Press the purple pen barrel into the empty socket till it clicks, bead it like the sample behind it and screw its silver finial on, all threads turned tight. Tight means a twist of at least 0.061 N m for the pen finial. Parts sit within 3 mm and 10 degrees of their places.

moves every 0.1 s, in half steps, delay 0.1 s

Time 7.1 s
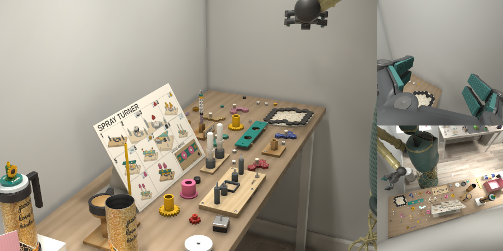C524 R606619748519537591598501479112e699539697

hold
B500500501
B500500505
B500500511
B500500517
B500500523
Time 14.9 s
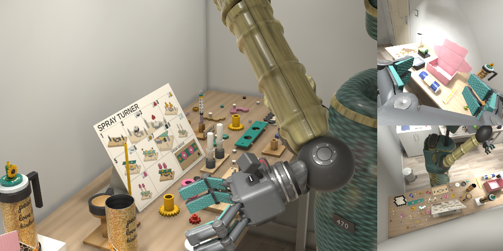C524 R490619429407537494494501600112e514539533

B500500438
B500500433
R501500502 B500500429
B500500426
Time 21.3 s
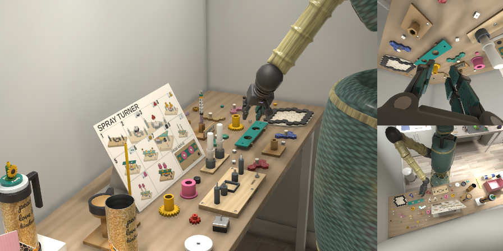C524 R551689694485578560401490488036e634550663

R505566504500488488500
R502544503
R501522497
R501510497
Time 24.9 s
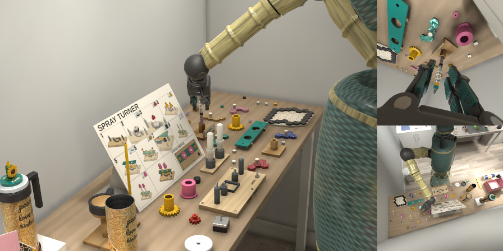C524 R506684719508580560401501512032e597568665

R478420556506504499500
R472448580511506498500
R468478594512506497500
R465496601514508496500
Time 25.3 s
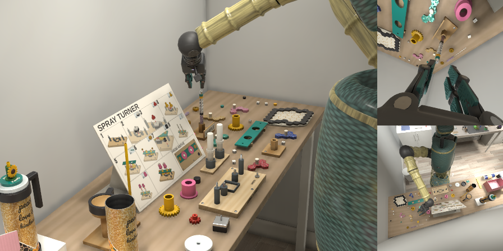C524 R502667731509577563401500515032e598567664

R466506602515508498500e443564514
R466516602515506498500e441572515
R467524600515506498500e442580516
R470538589513506499500
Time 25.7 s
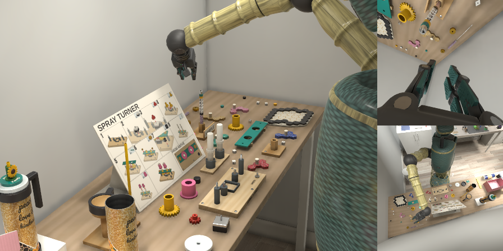C524 R494668752515571568402501520032e587581667

R472554578512506500500
R479566557509504499500
R483574541509502499500
R487578524
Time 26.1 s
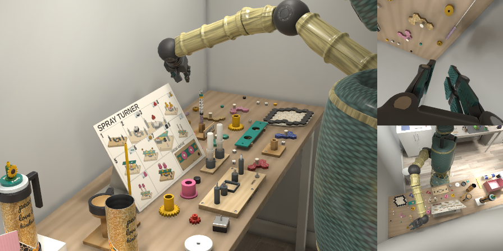C524 R489678769519566572403501525032e576600672

R492582514
R495584508
R496584505
R496582500e479552501
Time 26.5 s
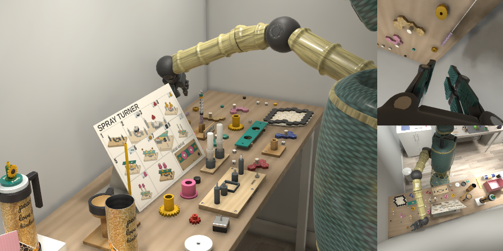C524 R487695773520565574403500526032e571614674

R498578501
R500560500
R501542502
R500522500
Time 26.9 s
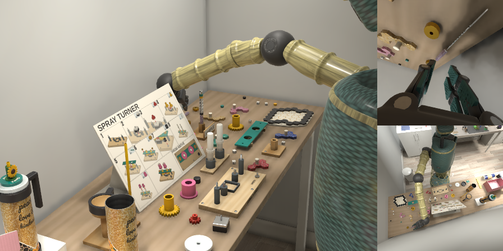C524 R486711774520564574403500525032e568624674

R500510500
R500500500
hold
hold
hold
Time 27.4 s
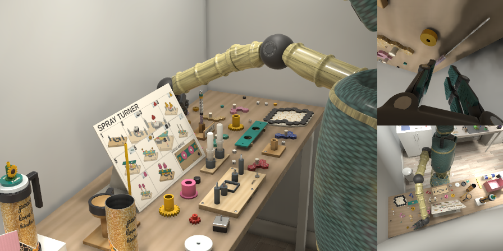C524 R486714774519564574403500525032e568627674

R500500500500500500496
R501502502
R503506505500502500500
R502508508
R502508508500502500500
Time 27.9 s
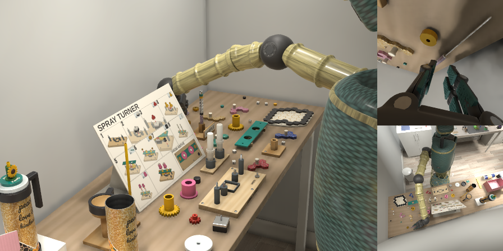C524 R487715775520564574403500526028e568628674

R503508505500502500500
R503506505
R501506506500502500500
R502508508
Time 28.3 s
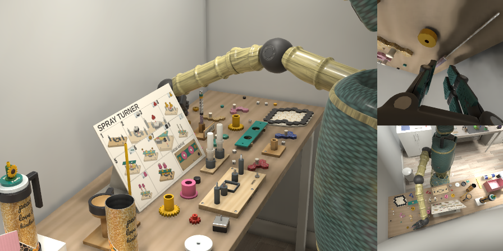C524 R487717776521564574404500527028e568630675

R503510505500502500500
R502510503
R500510500
R500510500
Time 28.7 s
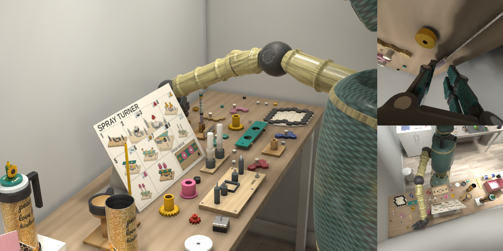C524 R488718777522565573404500528028e567633675

R500510500
R500510500
R500510500
R500510500
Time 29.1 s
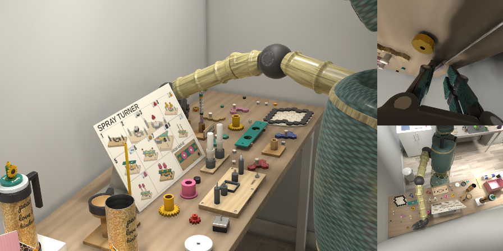C524 R488721778522565573404500528028e567635675

R500500500
hold
hold
hold
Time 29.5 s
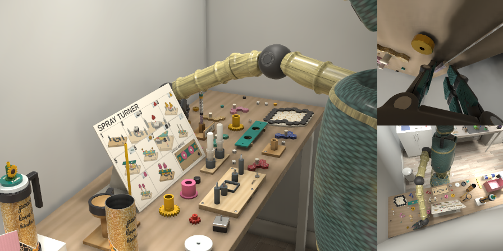C524 R488721778522564573404500528028e567635675

hold
hold
hold
R499498498500500500472
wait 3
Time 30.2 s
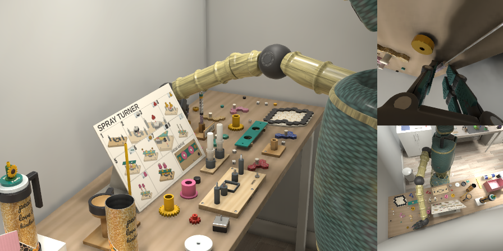C524 R487721777522564573404500528015e567635675

hold
hold
R502476499
R502448499
R500416500
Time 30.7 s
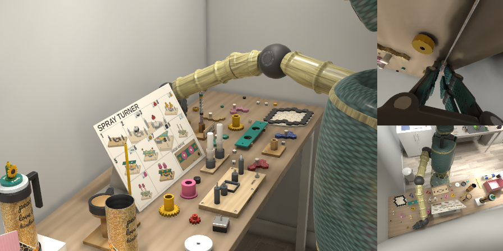C524 R487720777522564573404500528012e567634675

R499400498
R499392498
R502390499
R507388496500504504500
